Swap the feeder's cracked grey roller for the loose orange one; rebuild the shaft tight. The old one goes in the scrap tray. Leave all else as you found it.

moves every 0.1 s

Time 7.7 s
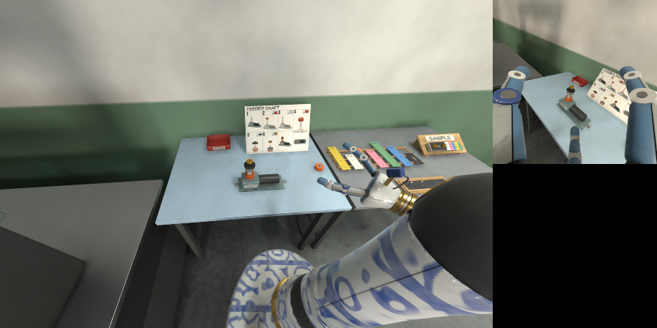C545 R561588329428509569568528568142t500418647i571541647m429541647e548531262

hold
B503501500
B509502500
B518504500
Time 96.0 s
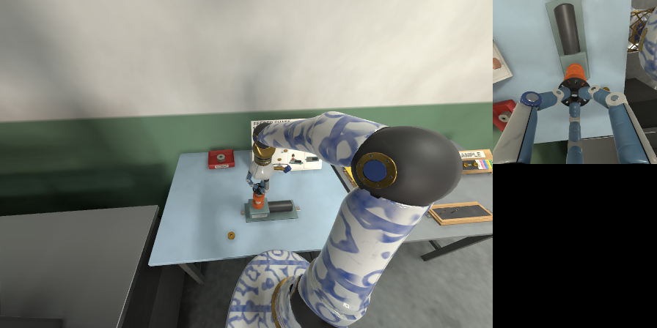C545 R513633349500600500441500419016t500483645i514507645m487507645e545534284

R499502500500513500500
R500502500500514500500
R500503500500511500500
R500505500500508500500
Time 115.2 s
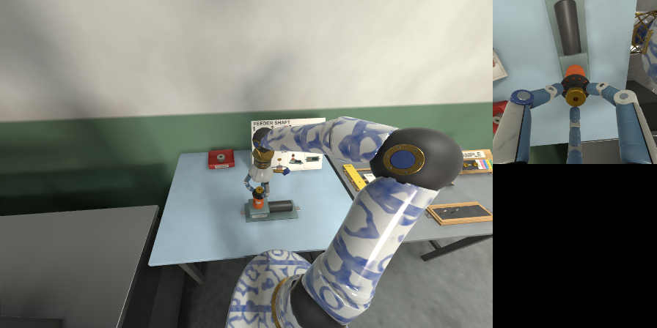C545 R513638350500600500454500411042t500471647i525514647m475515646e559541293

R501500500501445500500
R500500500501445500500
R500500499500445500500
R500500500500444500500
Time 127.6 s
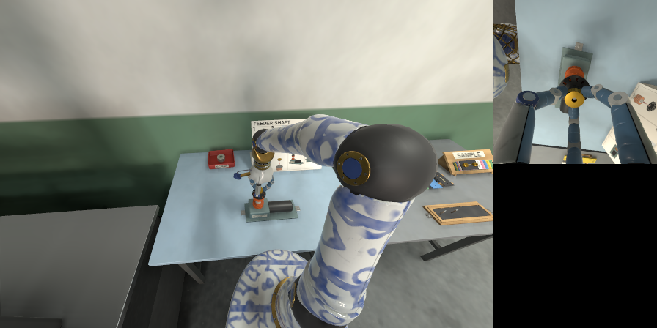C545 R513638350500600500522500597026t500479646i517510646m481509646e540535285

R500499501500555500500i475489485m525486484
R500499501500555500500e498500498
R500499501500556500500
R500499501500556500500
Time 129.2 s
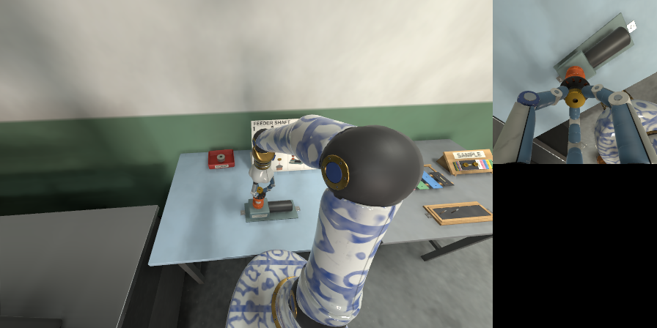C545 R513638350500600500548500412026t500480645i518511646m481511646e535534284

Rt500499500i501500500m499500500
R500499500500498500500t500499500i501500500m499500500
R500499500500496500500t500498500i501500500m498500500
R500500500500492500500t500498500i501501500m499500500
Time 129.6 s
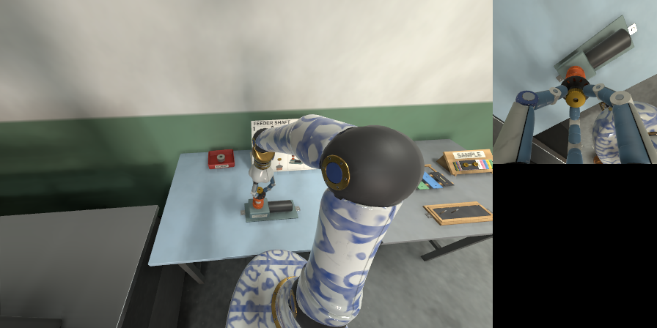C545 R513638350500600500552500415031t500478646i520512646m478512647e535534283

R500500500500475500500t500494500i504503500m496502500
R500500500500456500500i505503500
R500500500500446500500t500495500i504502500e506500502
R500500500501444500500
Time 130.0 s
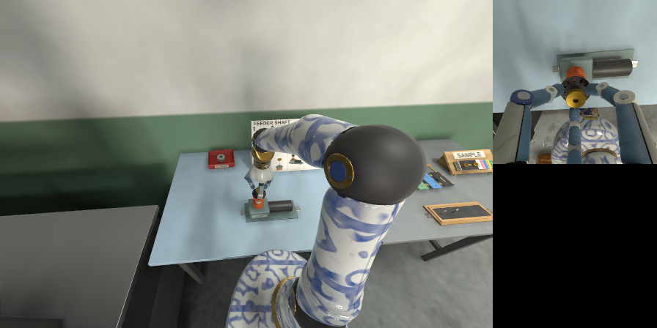C545 R513638350500600500592500461041t500472646i525514646m475514647e536534284

R501500500501444500500
R500500499500444500500m500501499
R500500500500445500500
R501499500500445500500t500499501m500501500
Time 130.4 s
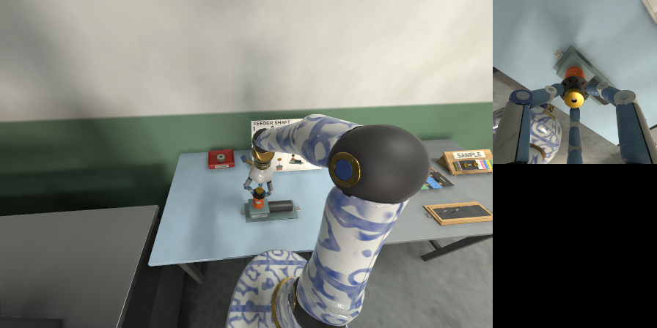C545 R513638350500600500595500530042t500471646i525514646m475514646e537534285

R500499500501444500500
R500500500501444500500e507501502
R500500500500445500500
R501500500500445500500
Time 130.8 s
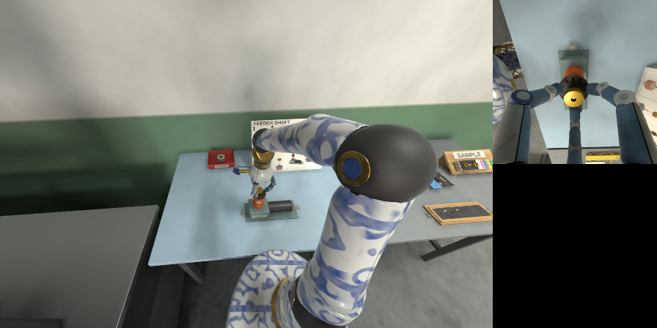C545 R513638350500600500545500589043t500470647i525515646m475515647e540535285

R500500500500444500500
R500500500500444500500
R500500500500444500500
R500500500500445500500
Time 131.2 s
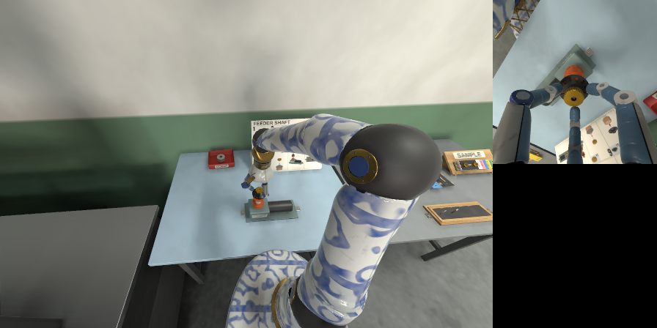C545 R513638350500600500457500590043t500470647i525515646m475515647e542535286

R500499500501445500500e511502503
R500499500501444500500
R501500500500444500500
R500500500500444500500
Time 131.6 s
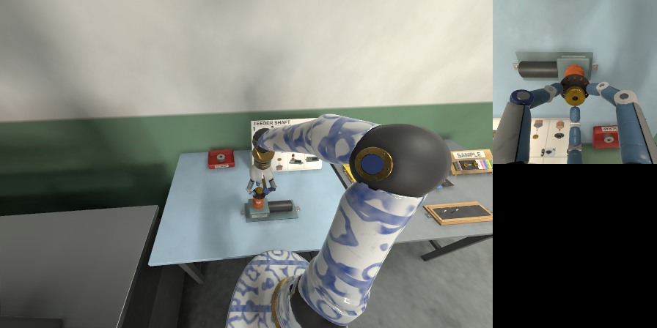C545 R513638350500600500405500531043t500470647i525515646m475515647e547536287

R500500500500445500500
R500500499501445500500
R500500499501444500500e517505507
R500500500500444500500
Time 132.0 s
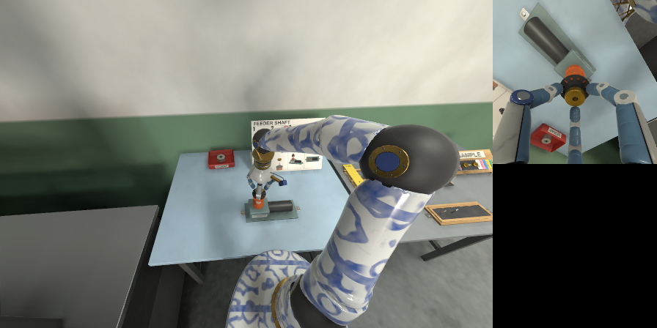C545 R513638350500600500412500453043t500470647i525515646m475515647e552538290

R501500500500445500500
R500500500500445500500
R500500499501445500500
R500500500501444500500
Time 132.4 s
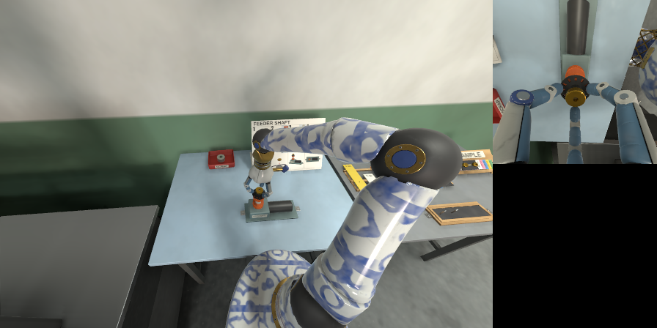C545 R513638350500600500472500404043t500470647i525515646m475515647e561542294

R500500500500444500500
R500500500500445500500
R500500500500445500500
R500500500500448500500
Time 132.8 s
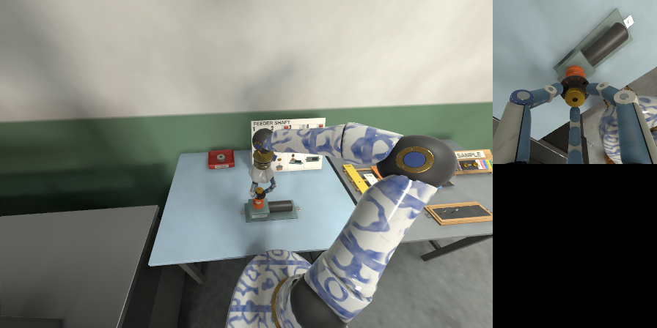C545 R513638350500600500550500413043t500470647i525515646m475515647e570549299

R500500500500467500500
R500501500500487501500
hold
hold
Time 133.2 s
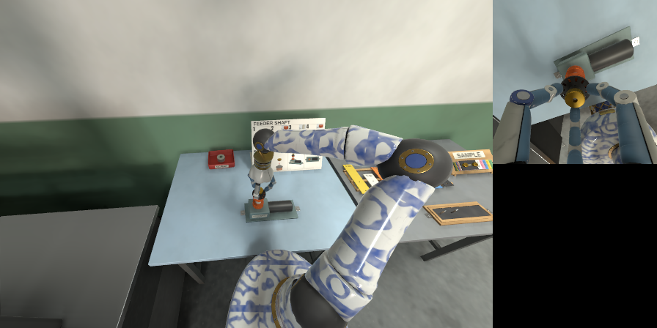C545 R513639350500600500567500426043t500470647i525515646m475515647e574552302

R500499500500501500500t500503500i498499500m503498500
Rt500509500i493496500m508495500
R500499500500502500500t500513500i490494500m511493500
Rt500511500i490494500
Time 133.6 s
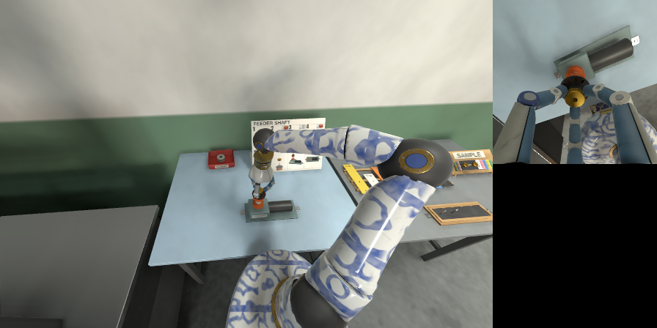C545 R513638350500600500565500424028t500479647i519511647m480512648e574552302

R500499500500503499500t500507497i491495496m510494495
R500500500500508499500t500515491i481489488m521487486
R500500500500525500500t500519488i476487483m526485482
R500499500500543500500t500519489i476487484m525484483
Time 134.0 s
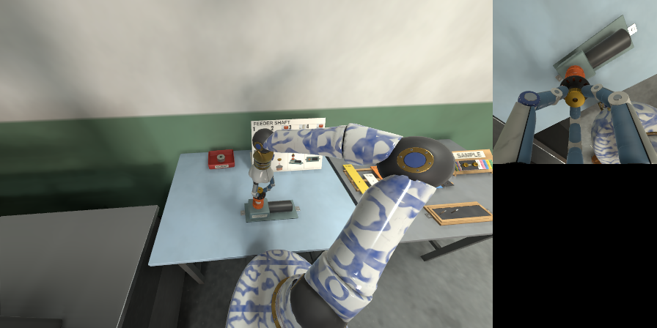C545 R513638350500600500545500411025t500480646i518510646m482511647e572550300

R500498500500553500500t500521488i474486482m527483481e481483486
R500498500500555500500t500524486i471484479m530481477
R500498500500555500500t500526484i467482475m533480473
R500498500500555500500t500527483i466482473m535479471
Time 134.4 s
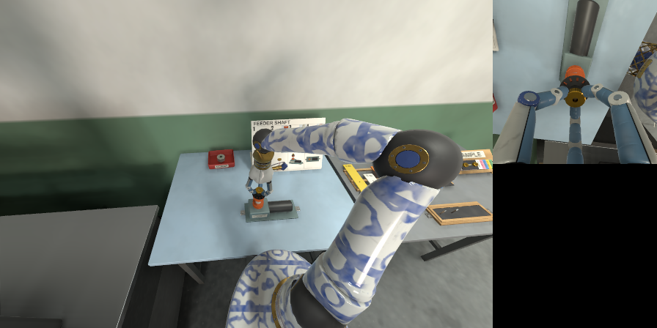C545 R513638350500600500477500403024t500481646i518510646m483511646e563543295

R500498501500555500500m534479472
R500498501500555500500
R499498501500555500500
R499498501499555500500
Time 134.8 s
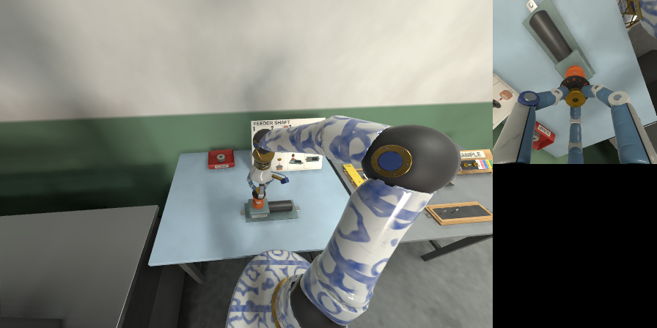C545 R513639350500600500414500448024t500481645i518510646m483511646e553538290

R499498501499555500500
R499498501500555500500
R499498501500555500500
R499498501500555500500
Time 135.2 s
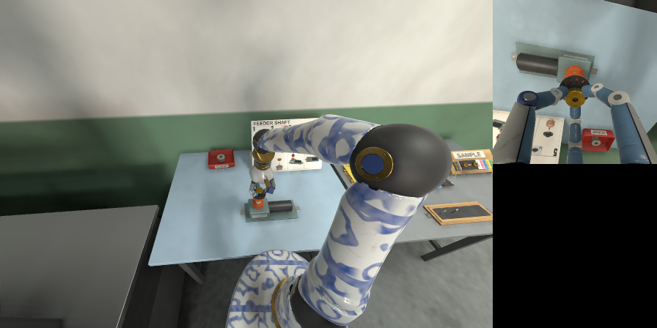C545 R513639350500600500403500525024t500480645i518509646m483511646e547536288

R499498501500555500500
R500498501500555500500e494499498
R500498502499555500500i465483473m533479473
R500498502499555500500
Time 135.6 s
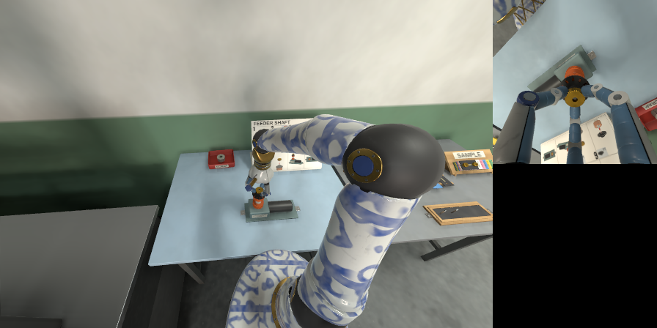C545 R513639350500600500459500591024t500480645i518509645m483510646e543535287

R500498501500555500500
R500498501500555500500
R500498501500555500500
R500498501500555500500
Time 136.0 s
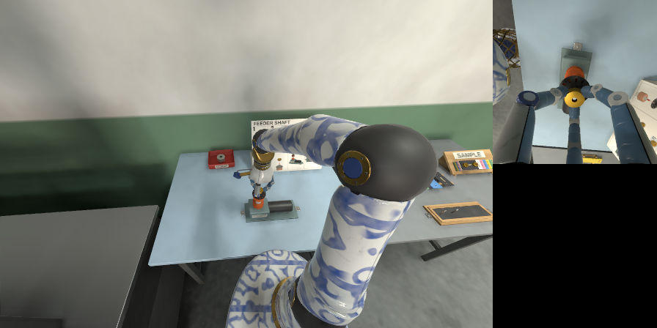C545 R513639349500600500537500593024t500480645i517509645m482509646e540535285

R500498501500555500500
R500498501500554500500
R500498501500547500500
R500498501500538500500
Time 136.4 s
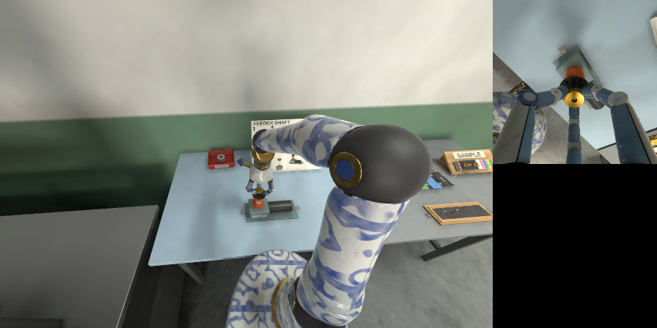C545 R513639350500600500589500545024t500480645i517510645m482509646e538534285

R500498501500530500500
R500498501500525500500
R500498501500521500500
R500498501500519500500
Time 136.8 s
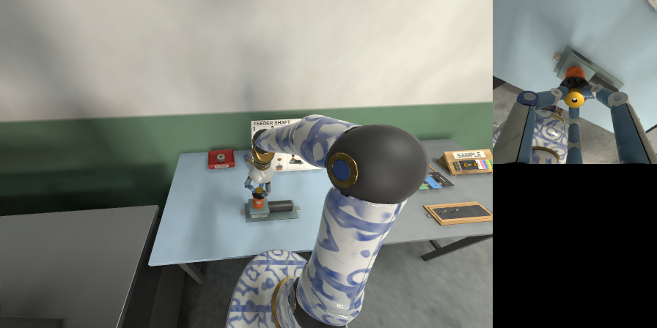C545 R513639350500600500599500514024t500480645i516510645m481509646e537534284

R500498501500518500500i468482474
R500498501500518500500
R500498501500518500500
R500498501500518500500
